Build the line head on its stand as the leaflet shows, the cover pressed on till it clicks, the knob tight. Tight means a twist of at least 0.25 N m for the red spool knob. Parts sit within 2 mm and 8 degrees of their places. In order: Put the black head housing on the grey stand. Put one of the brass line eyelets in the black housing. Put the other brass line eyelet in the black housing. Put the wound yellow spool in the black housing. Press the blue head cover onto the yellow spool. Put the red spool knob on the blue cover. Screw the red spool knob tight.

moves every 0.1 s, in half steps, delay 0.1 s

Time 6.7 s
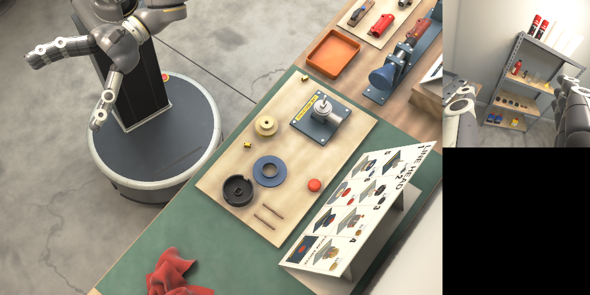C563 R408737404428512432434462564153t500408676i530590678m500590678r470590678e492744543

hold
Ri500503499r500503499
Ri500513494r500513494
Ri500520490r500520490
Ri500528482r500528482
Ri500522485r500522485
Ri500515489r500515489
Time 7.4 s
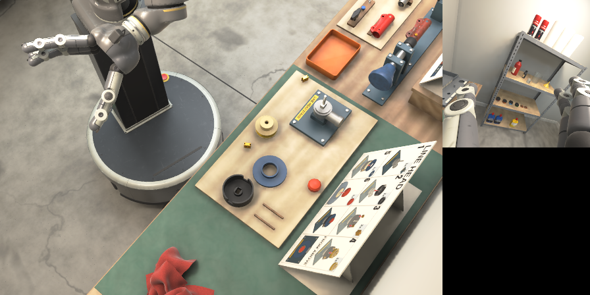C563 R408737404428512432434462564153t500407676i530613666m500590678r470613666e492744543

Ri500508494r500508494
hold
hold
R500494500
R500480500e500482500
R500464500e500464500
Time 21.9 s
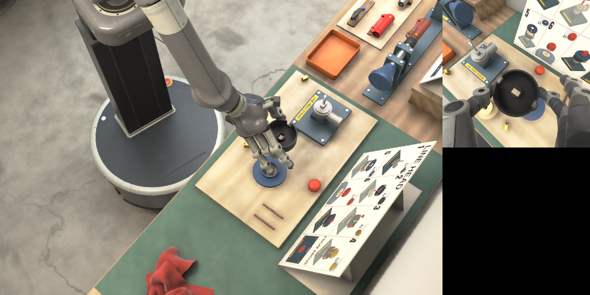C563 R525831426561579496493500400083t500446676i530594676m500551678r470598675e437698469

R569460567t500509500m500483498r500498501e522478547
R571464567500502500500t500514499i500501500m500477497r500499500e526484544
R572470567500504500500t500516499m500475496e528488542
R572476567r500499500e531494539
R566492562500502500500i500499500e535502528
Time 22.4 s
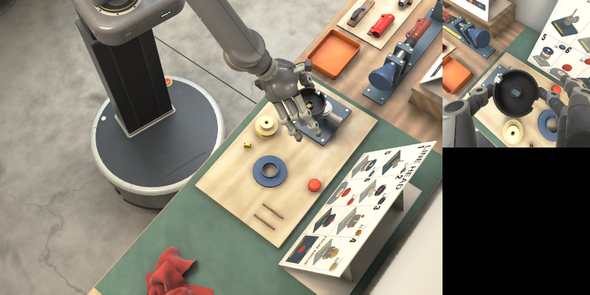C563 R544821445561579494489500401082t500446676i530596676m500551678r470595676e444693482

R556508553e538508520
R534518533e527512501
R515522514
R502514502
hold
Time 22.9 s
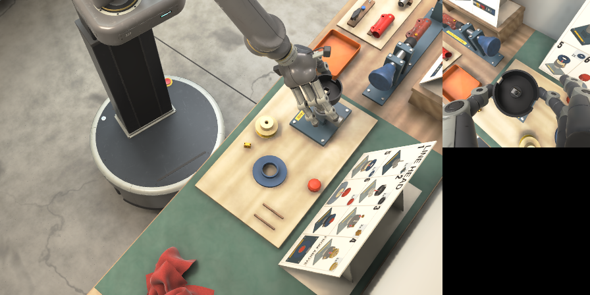C563 R555825455561579493489500401082t500446676i530594676m500551678r470595676e452695485

hold
R500498502500502500500
hold
hold
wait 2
R500502498
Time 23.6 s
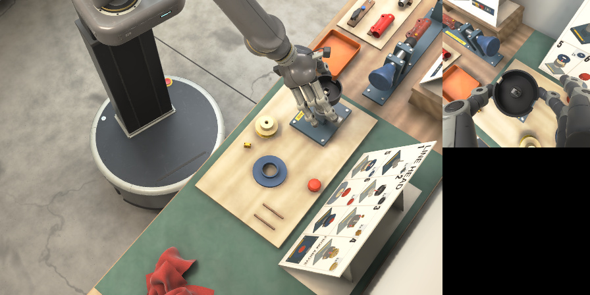C563 R555825455561579493488500401082t500446676i530594676m500551678r470595676e452696484

R501502496498502500500
R501506496
R500508500
R498510500
R498510500
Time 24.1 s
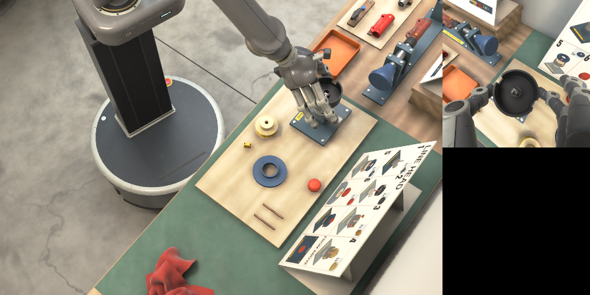C563 R555826454560579492487500401082t500446676i530594676m500551678r470595676e452696482

R500510500
R500510500
R500510500
R500510500
R500510498
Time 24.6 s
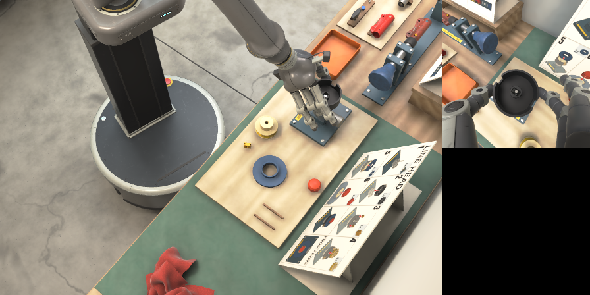C563 R555829455560579492487500401082t500446676i530594676m500551678r470595676e455698483

R500510500
R500510500
R498510500
R500510502
R500510500
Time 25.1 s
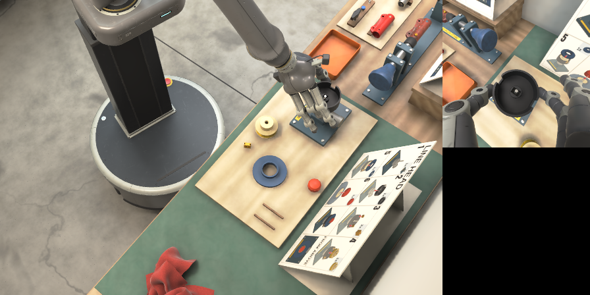C563 R555832455560579492487500401082t500446676i530594676m500551678r470595676e458699484

R500510500
R498508500
R498508500
R500510500
R500512500
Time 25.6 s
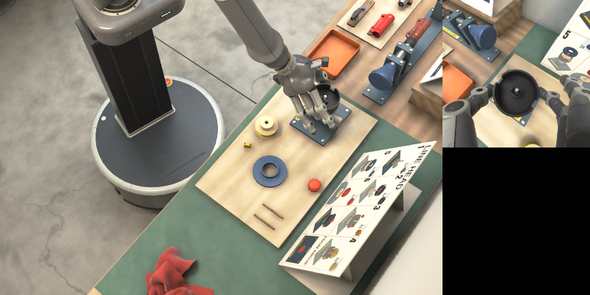C563 R555835455560579492487500401082t500446676i530594676m500551678r470595676e460700485

R500510500
R500510500
R500510500
R498510500
R498510500
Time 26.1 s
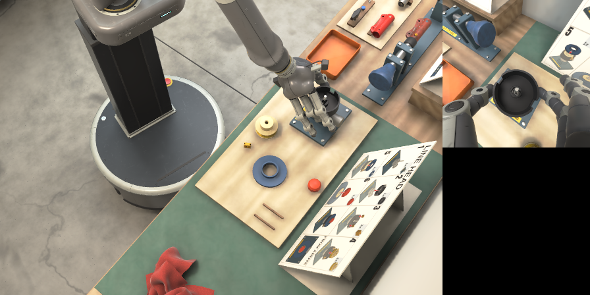C563 R555838454561579492487500401082t500446676i530594676m500551678r470595676e463702485

R498510500
R498510500
hold
hold
R498500502
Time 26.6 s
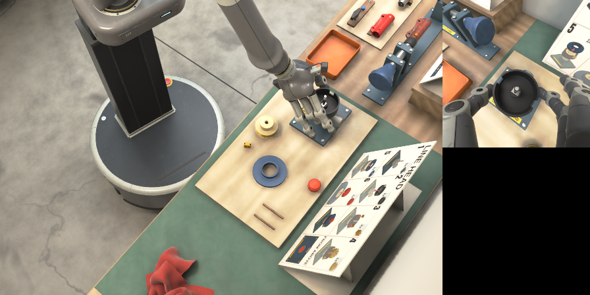C563 R555840454561579492487500401082t500446676i530594676m500551678r470595676e465703485

hold
Rt500512499m500481498
Rt500504500m500494500
R498500500500500498500t500499500m500501500
Rt500498500m500502500
Rt500497500m500502500
R500500500
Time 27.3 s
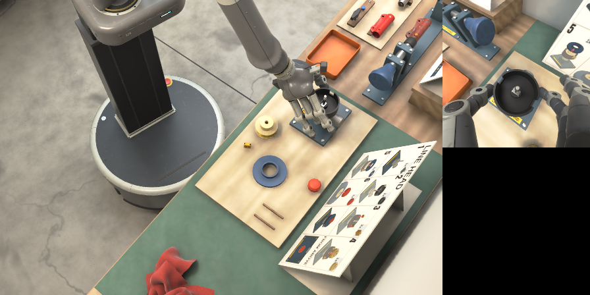C563 R555840455561579491487499401087t500444676i530594676m500554678r470595676e465703486

Rt500497501i500502499m500501500r500502499
R500496500t500489500i500530481m500496500r500530481
R500476500t500497500i500530481m500488500
R494458501t500498499
R461460511500500498500t500501499m500502500
R428474519497502496500
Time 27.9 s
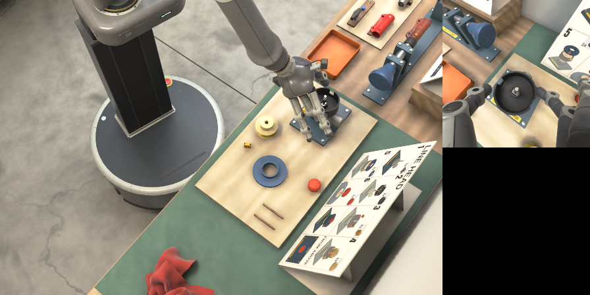C563 R554836454561579491486499401088t500438676i530622659m500549678r470622659e461700486

R409486512495504497500t500506500
R402494499495504497500t500511500
R402500485497502494500t500512500m500501500e470480513
R401504477497504494500t500511500e474486502
R402508474495504495500t500511500e476492490
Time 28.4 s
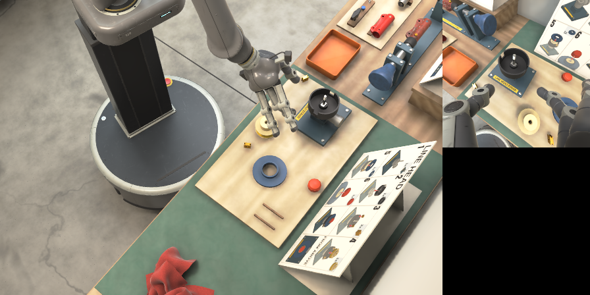C563 R530831455564576487484496401085t500446676i530624657m500553678r470624657e452691494

R405510468493504495500t500511500e480498479
R408520463495504495500t500512500e488508466
R414528458495504495500t500512500e498518452
R426542450495504495500t500512500e509534437
R442554447495504495500t500512500e521550423
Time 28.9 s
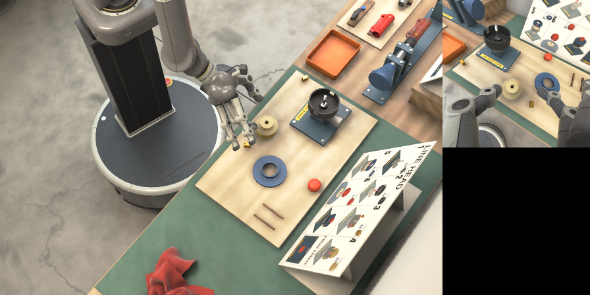C563 R504836446567571480480492402070t500461676i530624657m500554678r470624657e448692487

R469560453t500513500e530560428
R493560461498502498500t500502499m500496500
R508548474498502498500t500505498i500496503m500487499r500496503
R512530486498502498500t500505500i500501500m500493500r500501500
R505512495t500504500m500488500r500501499
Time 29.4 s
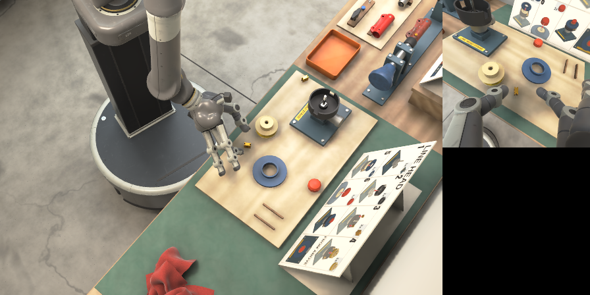C563 R497851434569568477478490403054t500472675i530624658m500550678r470624658e455707469

R502502500t500503501m500488500
Rt500502500m500488500
Rm500488500
Rt500501500m500488500
Rm500488500
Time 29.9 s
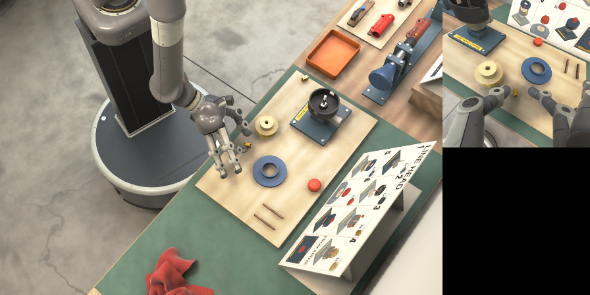C563 R498852433569568476477489403033t500477676i530625657m500533678r470625657e456708468

Rt500504499i500499501m500496499r500499501
Rt500509497i500494505m500490496r500494505
R500502498t500501500i500500501m500499500r500501500
R498516498t500503499i500497502m500491498r500498502
R498532498t500497501i500503497m500502502r500503497
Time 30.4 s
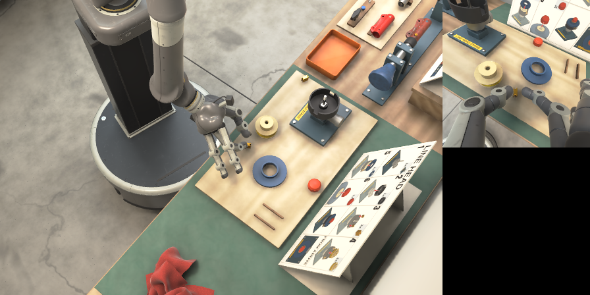C563 R498853433569568476477489403014t500483674i530622659m500520676r470622659e456709468

R500534498t500498501m500502501
R500526498t500502500i500501500m500499500r500499500
R500512500t500498501i500502499m500499501r500501499
Rt500502500i500499501m500496499r500500501
Rt500506498i500496504m500490497r500498502
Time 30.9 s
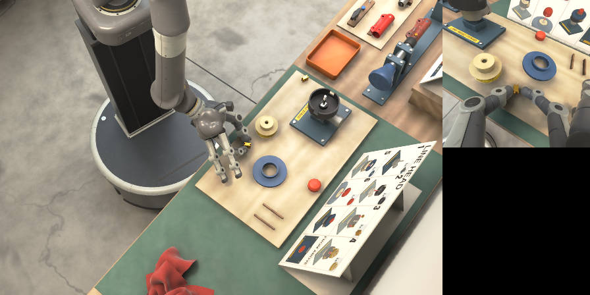C563 R498859433570568476477489403014t500482675i530625657m500519677r470623658e458715463

Rt500497501i500500499m500500501r500501500
Rt500501501i500502498m500500501
Rt500499501i500502498
Rt500504499i500497503m500493497r500496503
Rt500509497i500493506m500486494r500493506
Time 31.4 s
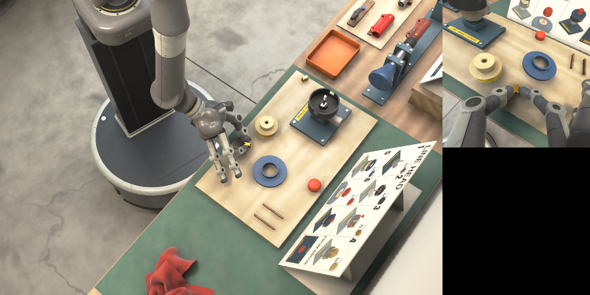C563 R498859433570568476477489403010t500483675i530624657m500516677r470625657e458715463

Rt500510496i500493506m500485494r500493506
Ri500492506r500492506
Ri500492506r500492506
Rt500509497i500492506r500492506
Ri500492505r500492505
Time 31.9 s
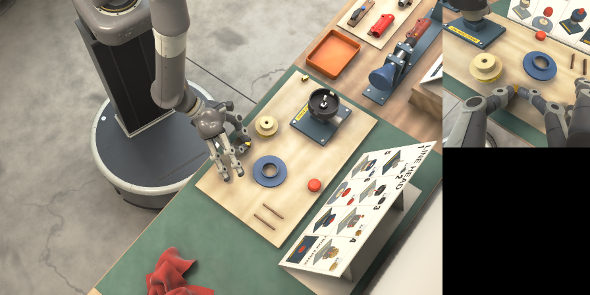C563 R498859433570568476477489403005t500484675i530615665m500512676r470614665e458715463

Ri500492505r500492505
R500498498i500492505r500492505
R500480498t500510496i500492505r500492505
R502454502500502498500t500508497i500493504m500490496r500493504e487462531
R509430507499508494500t500504499m500495499r500496502e480444548
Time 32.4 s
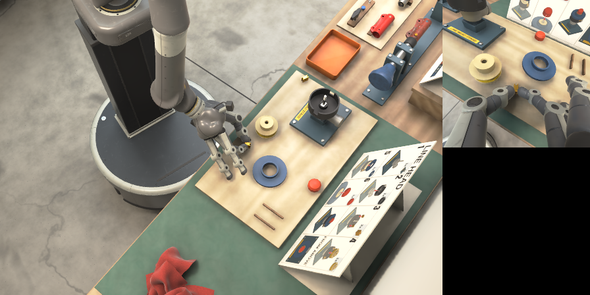C563 R498858433569568476477489403005t500485675i530603673m500512676r470603673e457713464

R521420515501512494500t500503499i500498501m500497499e474434561
R536418520501514492500e475436569
R551424528498514490500t500504498i500499500m500494498r500499500
R563434536498516490500t500505498m500492497
R572444540498516490500i500498500m500494498r500498501
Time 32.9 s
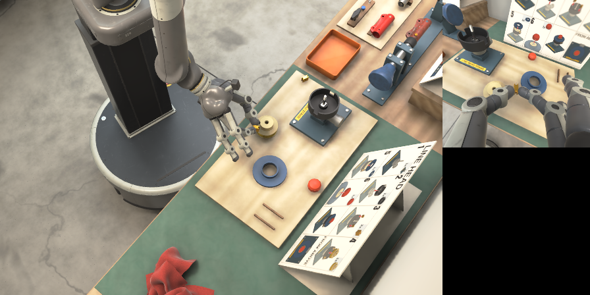C563 R506837437571563468466491407006t500485675i530599675m500513677r470599675e452697481

R578456541498516490500t500505498i500497501m500492497r500497501
R581466543498518490500t500506498m500491497e527490562
R585472546498518490500t500505498m500492497r500497501e537500563
R587480548496518489500t500506498m500491497
R587490548496518490500t500507497m500489496
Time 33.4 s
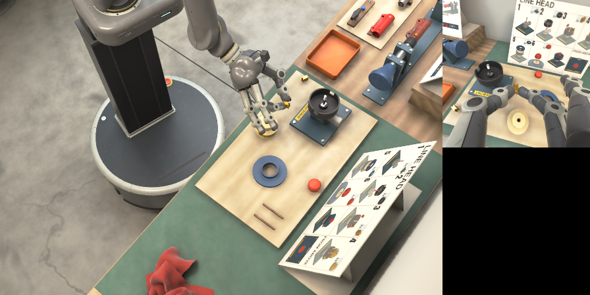C563 R527824449570556456450494414005t500485675i530595676m500513677r470595676e456692499

R587496546496518490500t500509497m500487495
R587504548494516491500t500509496m500487494
R585514546494516491500t500510496m500486494
R572528538497514492500
R554538529497510494500
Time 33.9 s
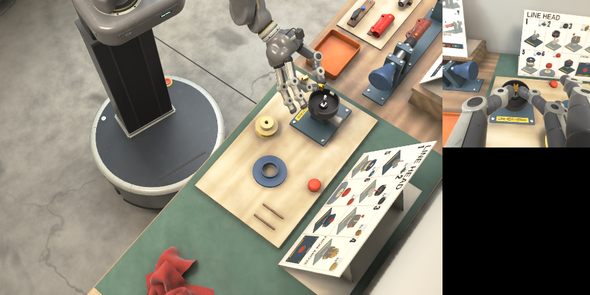C563 R552824461566548443436497423004t500485675i530595676m500512677r470595676e471699512

R531534515t500508497m500489496
R511528504498502498500t500507497i500499500m500490496
R500516500t500506498m500492497
Rt500504499m500495498
Ri500502499r500501499
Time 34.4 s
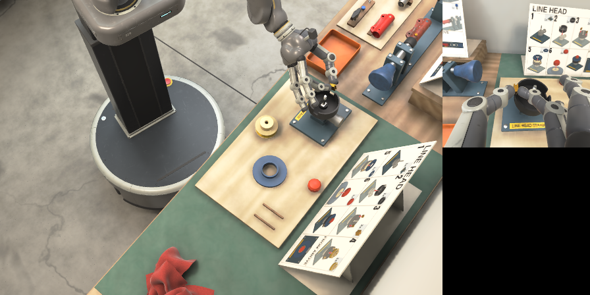C563 R559832466564546439432497427005t500485675i530594676m500513677r470595676e482708515

Ri500503499r500502499
hold
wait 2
R500500498498500500500
R498504498494500499500
R498506498492500499500
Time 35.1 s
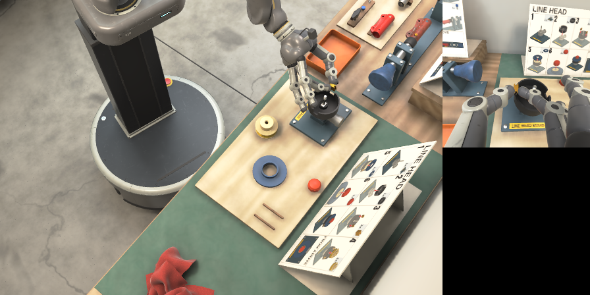C563 R559832465565545438432496426006t500485675i530597675m500513677r470596675e482708515

R500506498
R500504500
R498502498
R498502500
R500502502
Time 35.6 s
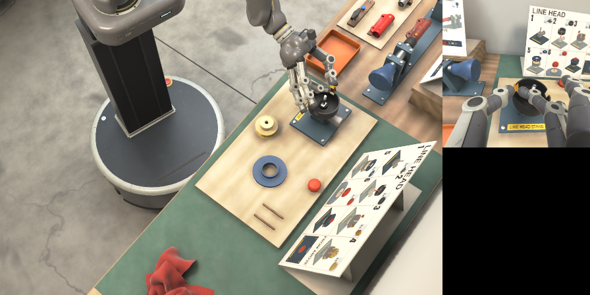C563 R559834465565543437432494427006t500485675i530597675m500513677r470596675e484710516

R501502504502500502500
R498500502503500504500
R498498498508500509500
R501498496513500516500
R503498493518500521500m500494498r500501500
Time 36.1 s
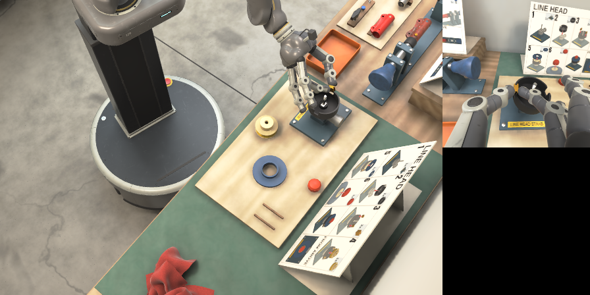C563 R559834466563547438432494426006t500485675i530597675m500513677r470596675e482709515

R505498495518500523500t500506498i500499500m500492497r500499500
R504502497516498520500t500507497i500499501m500490496e483484505
R504506499510498512500t500508497i500498501m500488496r500498501
R502508500505500507500t500506497m500490496
R500508500502500502500t500503499m500495498
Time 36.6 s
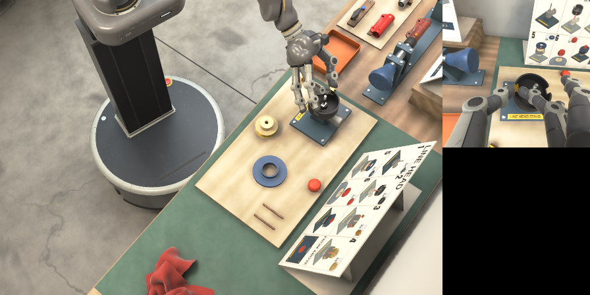C563 R560835465554565446434492425005t500485675i530596676m500513677r470595676e477704515

R500508500i500501500
R500508500i500502499r500501499
R500506500m500494498r500502499
hold
hold
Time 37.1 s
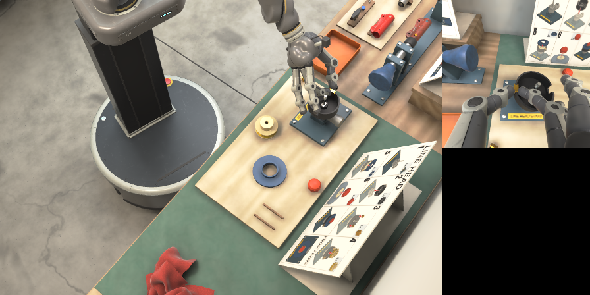C563 R560837465553566447434493425006t500485675i530596676m500513677r470596676e478705514

hold
R500500502t500502499m500497499
Rt500501500m500499500
Rt500498500m500502500
Rt500497500m500503500
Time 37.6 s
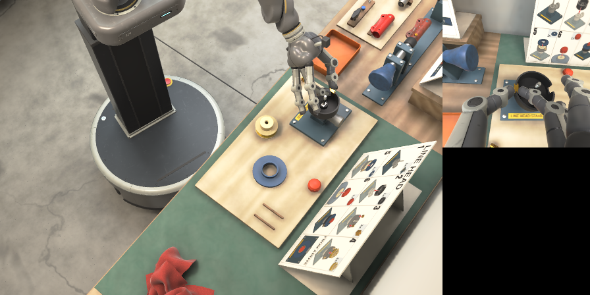C563 R560837465553566447434493425006t500485675i530597675m500514677r470597675e478705514

Rt500497500
hold
Rt500498500i500511494r500511494
Rt500498500i500519489m500501500r500517490
Ri500520488r500516490e503500516
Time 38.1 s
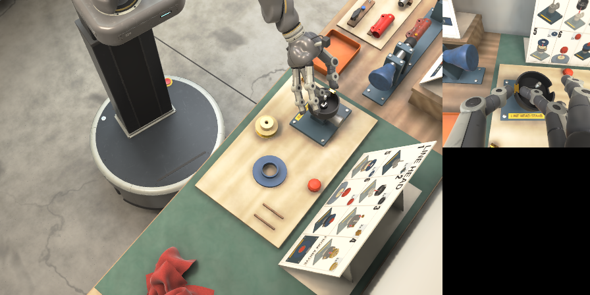C563 R560837465553566447434493425012t500481676i530598674m500517678r470599674e478705515

Ri500517488r500515489e506502533
Ri500511492r500512491e507504541
Ri500507494e508506543
Rr500505496e508506543
Ri500502498r500503498e507508541
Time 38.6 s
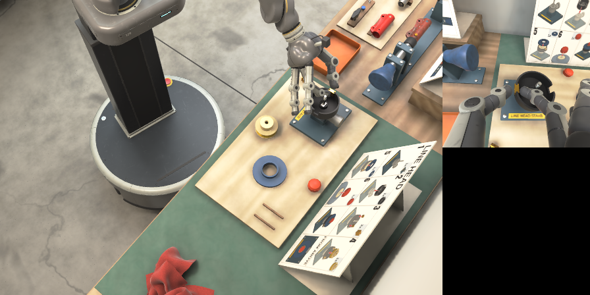C563 R560837465553566447434493425015t500480676i530623658m500518678r470622659e480706523

Rm500501500e505510542
Re505512542
Re507512539
Ri500503497e507512537
Re507512537
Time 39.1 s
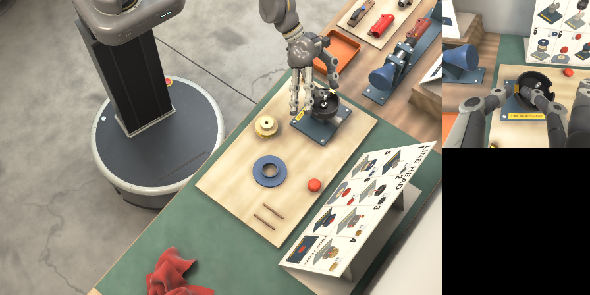C563 R560837465553566447434493425015t500480676i530623659m500518678r470625657e481708533

Re504514536
Re504514534
Re504514532
Re505514532
Re503514530
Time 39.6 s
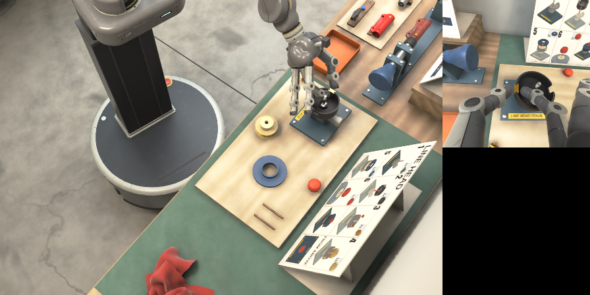C563 R560837465553566447434493425015t500480676i530622659m500518678r470625657e482712542

Re503514528
Re503514528
Re502514526
Re502514524
Re502514524
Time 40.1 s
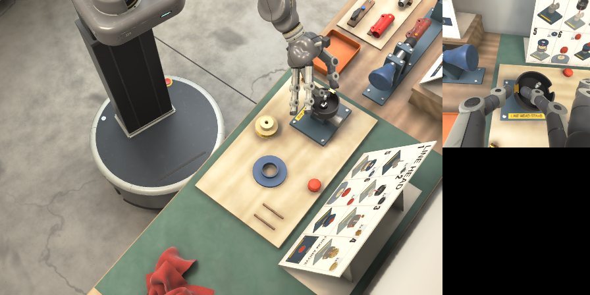C563 R560837465553566447434493425015t500480676i530622659m500518678r470625657e483715550

Re502514524
R500498500t500498500m500502500e502514522
R500482502e493500517
R498464502500504500500e481486520
R494468511500522500500
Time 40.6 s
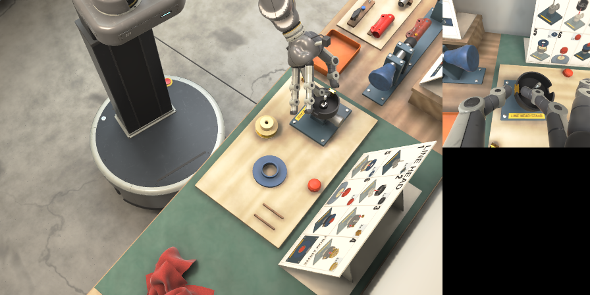C563 R560836465553566447434493425018t500479676i530622659m500520678r470625657e483718555

R492484524498540498500
R493496532493546497500
R495500531491548495500e488616618
R496502523489548494500e493620590
R495504519485550495500e499622567
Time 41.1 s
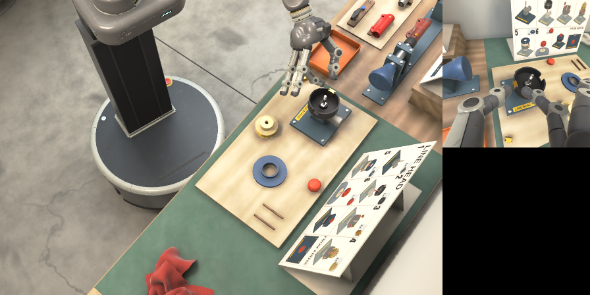C563 R558831470534563431413493451019t500478676i530622659m500520678r470625657e479734580

R498506521483552497500e509620541
R499508520483552497500e517612517
R499508516484552499500
R496508515484550501500
R498510514486548502500
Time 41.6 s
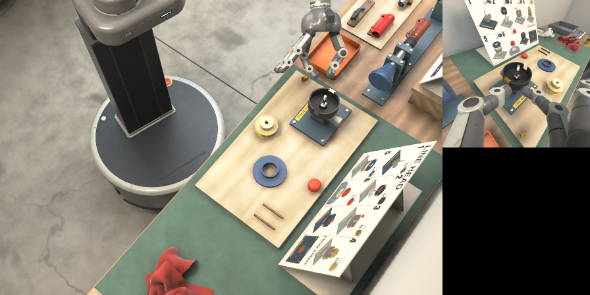C563 R556832475498551414400494499019t500478676i530622659m500520678r470625657e482763589

R498512513487548504500
R496512511489546504500
R496512511492542503500
R496510511494542503500
R495512509498540502500
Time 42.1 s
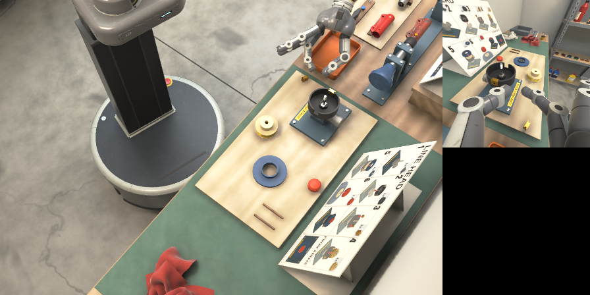C563 R555833480460541418409494541019t500478676i530622659m500520678r470625657e494779573

R495514509504538499500
R492514512506538497500
R489516518516536487500
R486524523528536475500
R482524523533530466500
